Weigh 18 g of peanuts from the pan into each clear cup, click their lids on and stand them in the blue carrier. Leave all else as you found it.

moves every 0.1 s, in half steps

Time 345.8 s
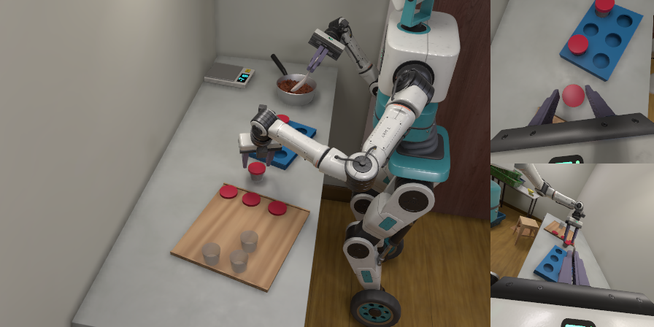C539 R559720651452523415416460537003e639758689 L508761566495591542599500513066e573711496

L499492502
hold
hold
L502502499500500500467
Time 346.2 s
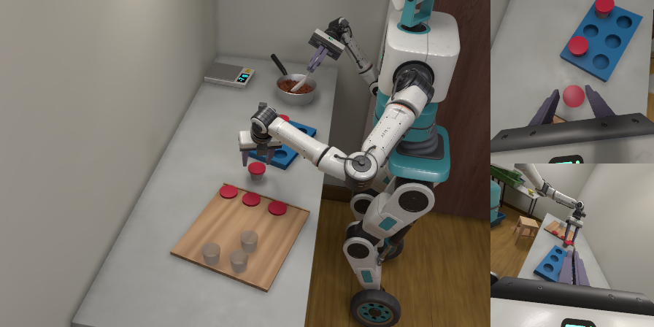C539 R559720651452523415416460537003e639758689 L508760567494591541599500513066e573710496

hold
L500500500
hold
hold
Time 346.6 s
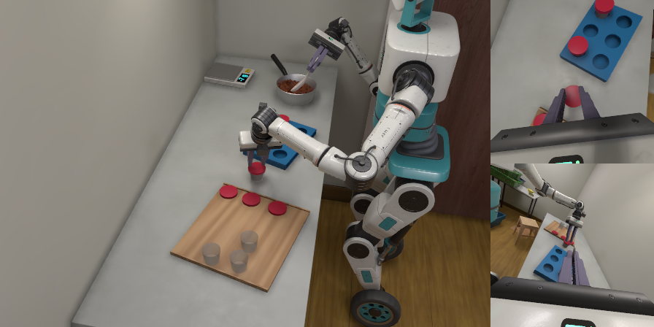C539 R559720651452523415416460537003e639758689 L508760567494591541599500513033e573710496

hold
L500502500
L500510500
L500518500
L500524500
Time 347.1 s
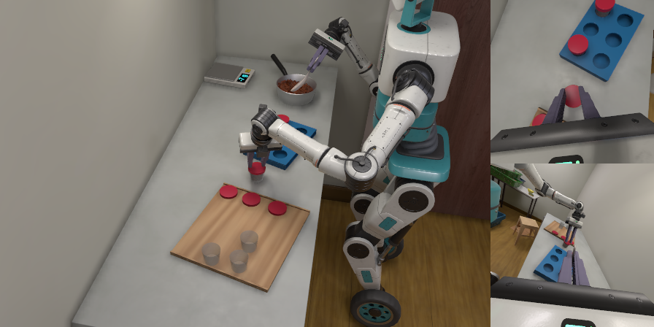C539 R559720651452523415416460537003e639758689 L508761567494591541599500513033e573711496

L500532500
L502540499
L501540498
L501536498
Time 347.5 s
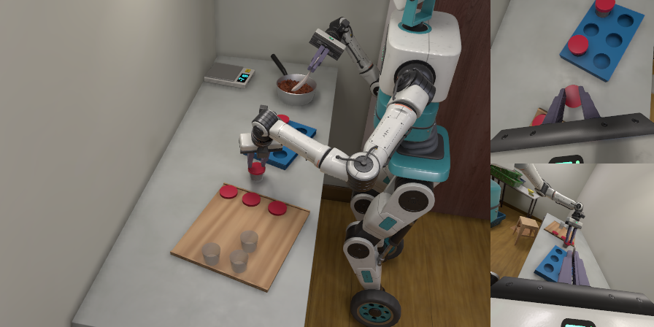C539 R559719651452523415416460537003e639758689 L508762567493590543599501513033e574711496

L501526498
L501512498
L500500500
L500492500
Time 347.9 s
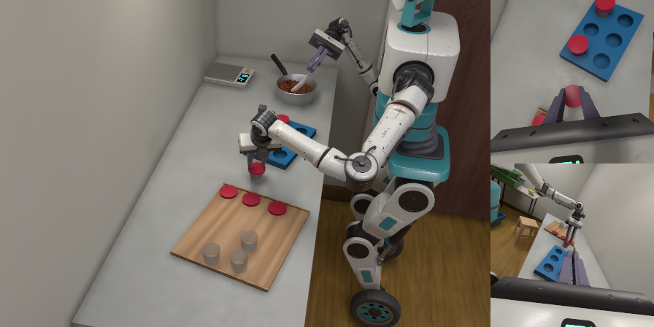C539 R559720651452523415416460537003e639758689 L508762567495591542599500513033e573711496

L500488500
hold
hold
hold
L500500500500500500536
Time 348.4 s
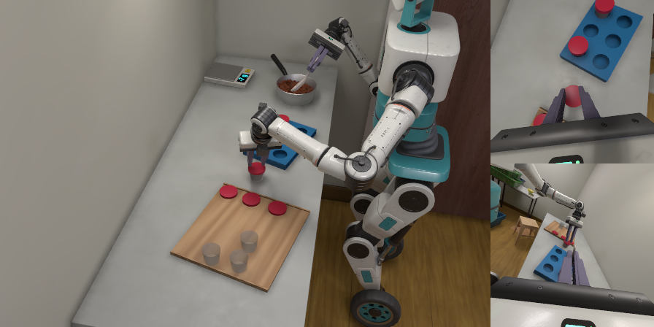C539 R559719651452523415416460537003e639758689 L508760567494591541599500513033e573710496

hold
hold
hold
hold
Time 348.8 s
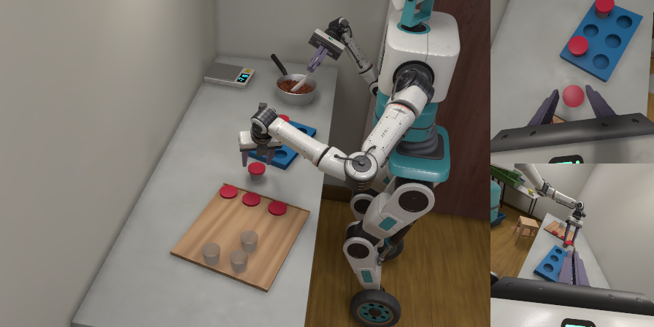C539 R559720651452523415416460537003e639758689 L508760567494591541599500513068e573710496

hold
L501504498
L501512496
L500518494502500499500
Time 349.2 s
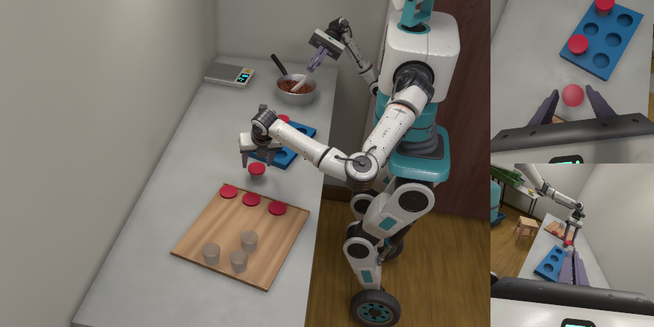C539 R559720651452523415416460537003e639758689 L508762566494591542599500513069e573710496

L502522491
L502518491
hold
L499502498
L500502500500500500487
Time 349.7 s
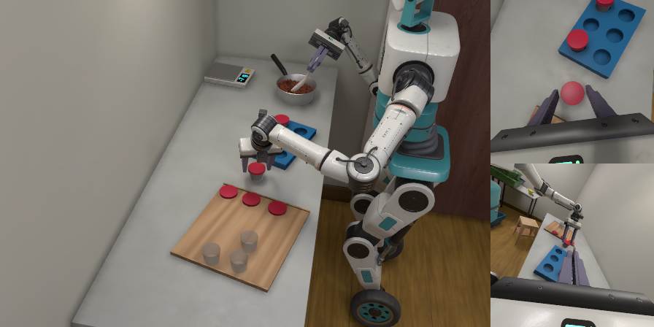C539 R559720651452523415416460537003e639758689 L509765565495591542599500513069e575711495

hold
hold
hold
hold
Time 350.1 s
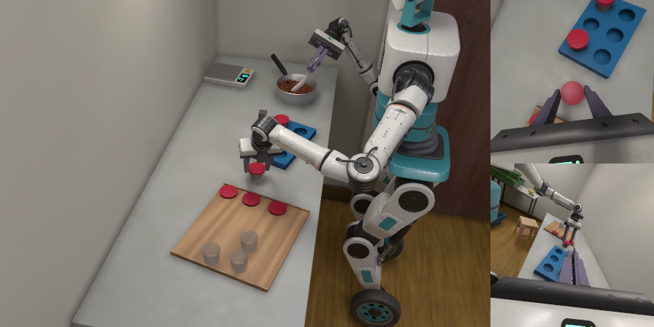C539 R559720651452523415416460537003e639758689 L509765565495591542599500513058e575711495

hold
hold
hold
L500498500
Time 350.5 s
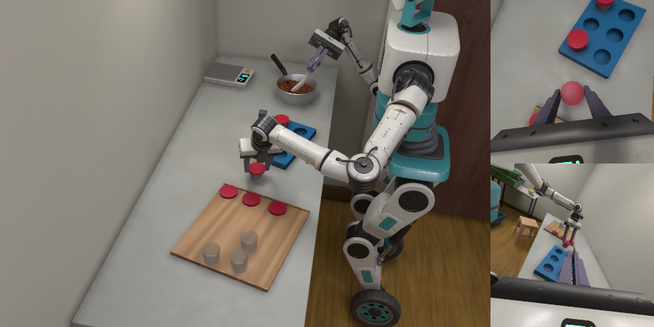C539 R559720651452523415416460537003e639758689 L509765565495591542599500513058e575711495

L500488500
L500474500
L501454504
L504438513500498500500
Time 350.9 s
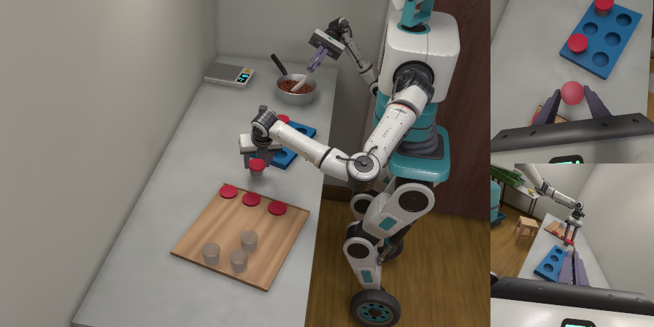C539 R559720651452523415416460537003e639758689 L509759565494591542599500513058e574709495

L509442539500494500500
L517458564500492500500
L523478585500488500500
L526492595500486500500
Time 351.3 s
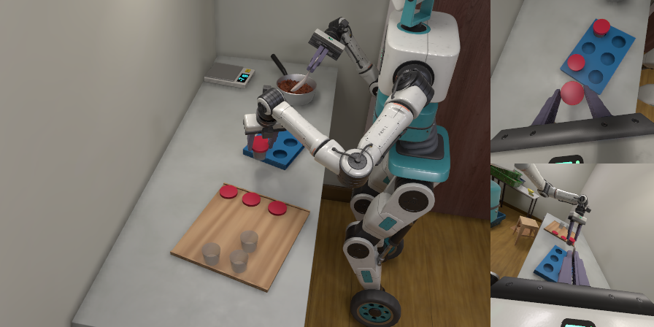C539 R559720651452523415416460537003e639758689 L511750575492591542598500518058e569710499

L527498598502486499500
L527500598502488499500
L524502597500488500500
L524500597500486500500
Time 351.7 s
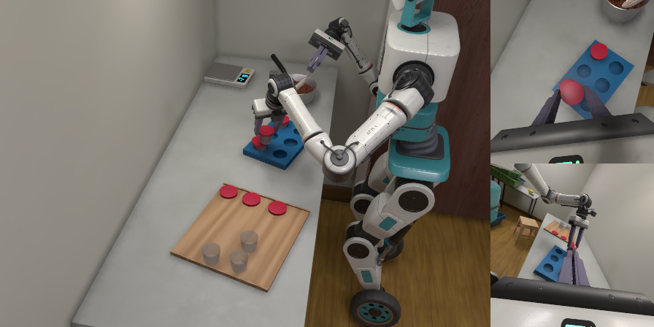C539 R559720651452524415416460537003e639758689 L518750600488591540596500529058e561716512

L524500589500486500500
L522500577502490499500
L514498554502492499500
L510500533
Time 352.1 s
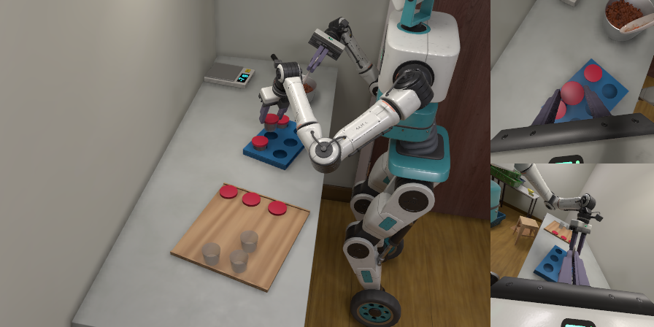C539 R559720651452523415416460537003e639758689 L522750616484591539593500537058e555719525

L504500515
hold
hold
hold
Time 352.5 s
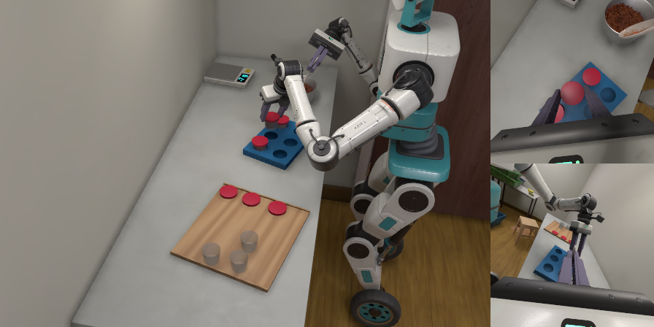C539 R559720651452523415416460537003e639758689 L522750618484591539593500538058e554719526

hold
hold
L500510500
L500522500
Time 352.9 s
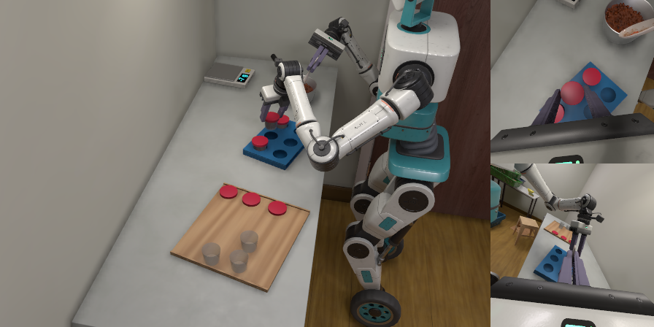C539 R559720651452523415416460537003e639758689 L522750618484590540593500537058e554719526

L499534498
L499544498
L500544500
L500536500
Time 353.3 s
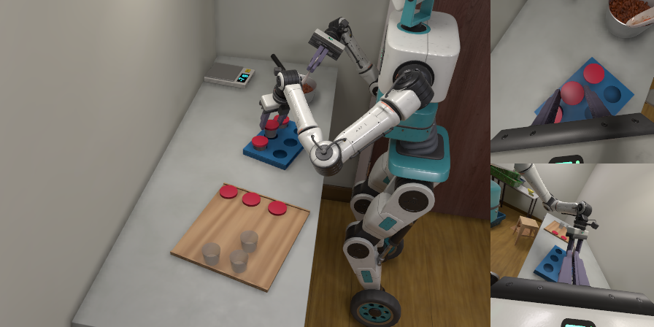C539 R559720651452523415416460537003e639758689 L522759618484591539593500537058e557723525

L500528500
L500522500500498500500
L500512500
hold
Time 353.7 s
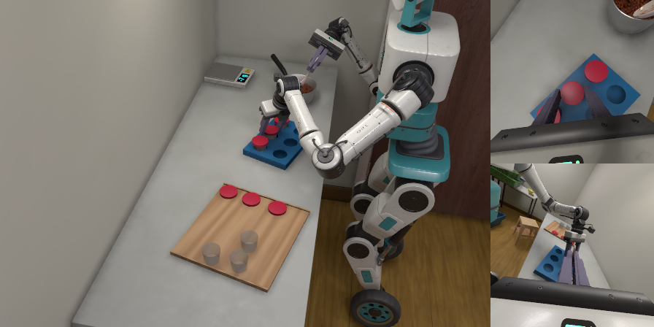C539 R559720651452523415416460537003e639758689 L522764618484591539592500538058e558724524

hold
L500500500500500500510
hold
hold
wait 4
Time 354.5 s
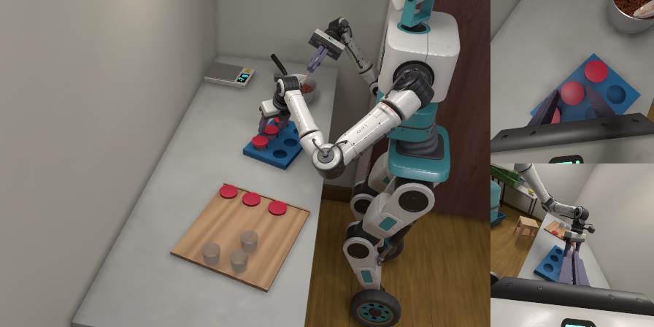C539 R559720651452523415416460537003e639758689 L522764618484591539592500538068e558724524

hold
L500494500
L500482500
L498464494500498500500
L493450483500492500500
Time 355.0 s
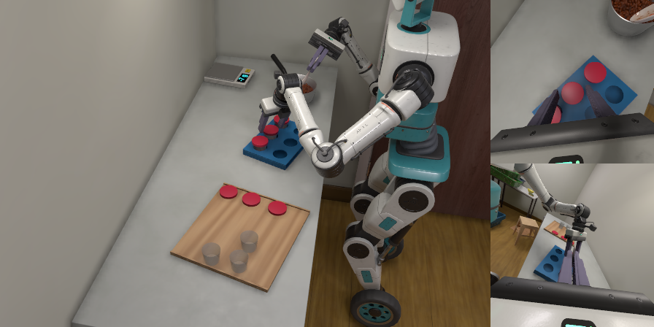C539 R559720651452523415416460537003e639758689 L522760618484590539592500539068e557723524

L484454461501482502500
L471470429501466502500e518490455
L464486406501456502500
L459496395501452504500
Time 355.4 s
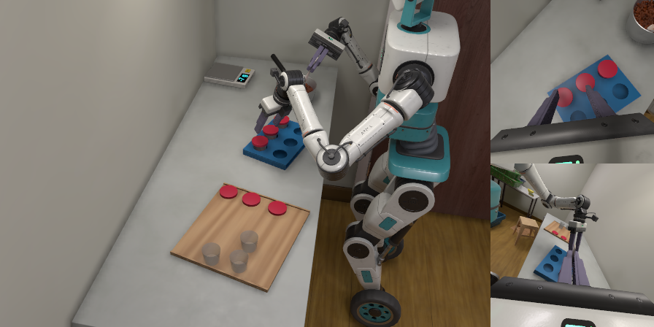C539 R559720651452523415416460537003e639758689 L518753606475590536583501555068e561720515

L458500391503450503500
L458500391503448503500
L458498391501448504500
L460500391501448504500
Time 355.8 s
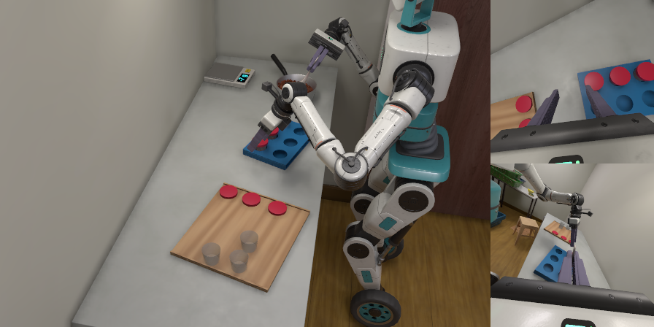C539 R559720651452523415416460537003e639758689 L508752579460588524552501585068e570715501

L461500388501448504500
L461500388499450502500
L461498388499450502500
L461498388499448504500
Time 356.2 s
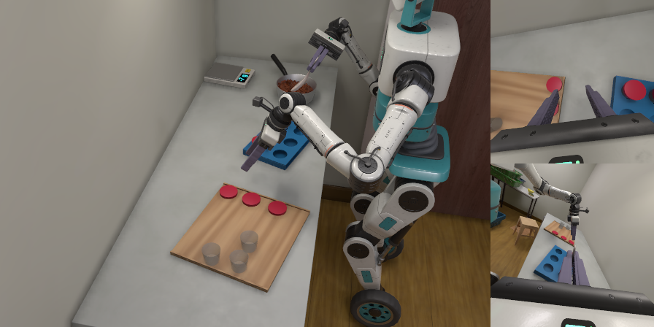C539 R559720651452523415416460537003e639758689 L500752558452587509520501598068e577709493

L463500388499448504500
L463500388499448504500
L465500387499448502500
L465498387499450502500
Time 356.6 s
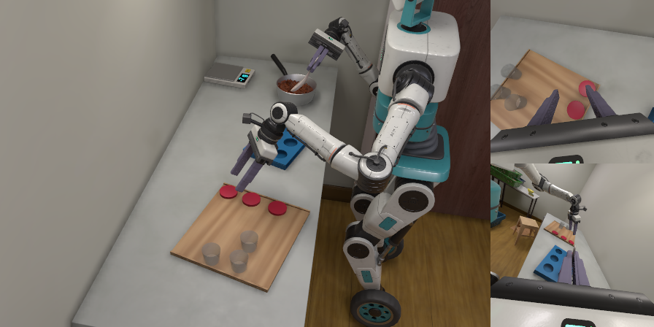C539 R559720651452523415416460537003e639758689 L492752533450586489481501598068e580706490

L466498389497450505500
L467498389497448505500
L468498391497448503500
L468498391497450503500
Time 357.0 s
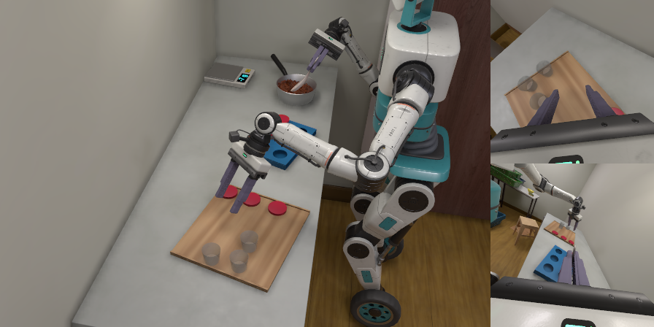C539 R559720651452523415416460537003e639758689 L485752508456585470444501583068e577707491

L470500390495450504500
L471500392495450504500
L472500404497454503500
L476498419497462503500
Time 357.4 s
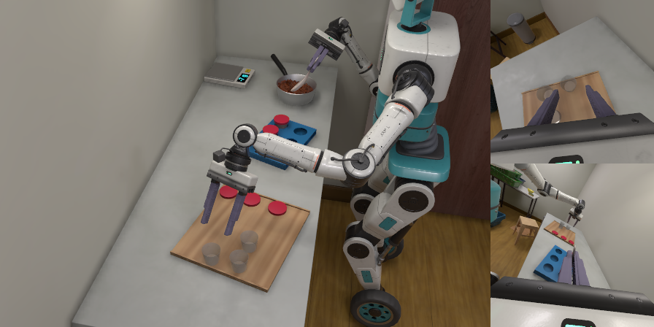C539 R559720651452523416416460537003e639758689 L477752482472583453415501553068e569708498

L482498439497472503500e467486524
L489498462497482503500e477486515
L492498479499490502500e488490508
hold
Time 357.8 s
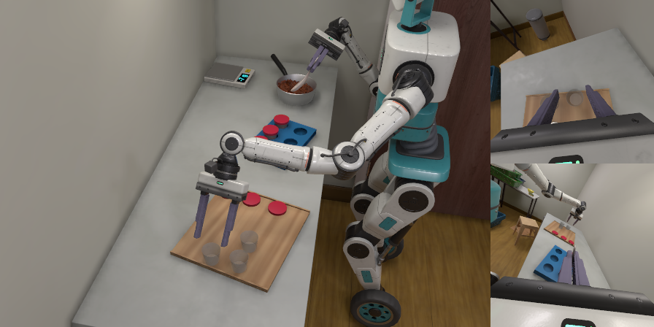C539 R559720651452523415416460537003e639758689 L475751472479582448408500538068e564706502

L498498501498500501500
hold
L500500500
L500506500
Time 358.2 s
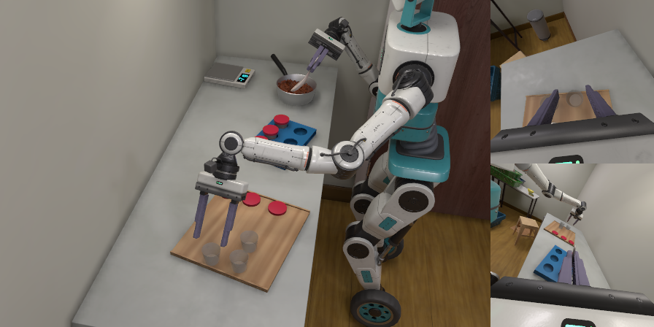C539 R559720651452523415416460537003e639758689 L475751472478582447408500538068e564706502

L500512500
L498524499e503496497
L498538499
L497548497
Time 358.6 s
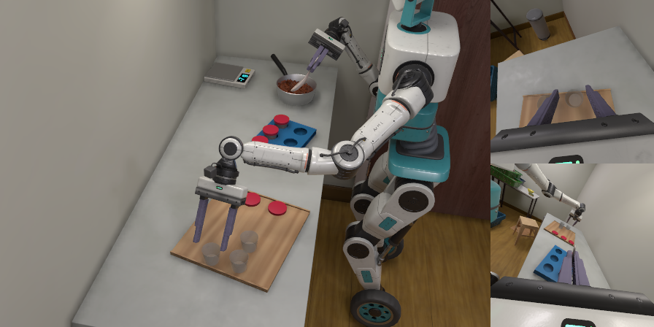C539 R559720651452523415416460537003e639758689 L474756472478582447408500538068e564706502

L498552499500502500500
L498542499
L499528498
L500516500
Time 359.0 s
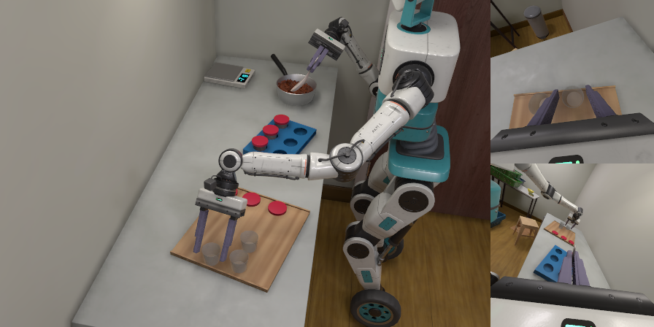C539 R559720651452523415416460537003e639758689 L474766471478582447408500539068e564709504

L500506500
hold
L500500500500500500481
hold
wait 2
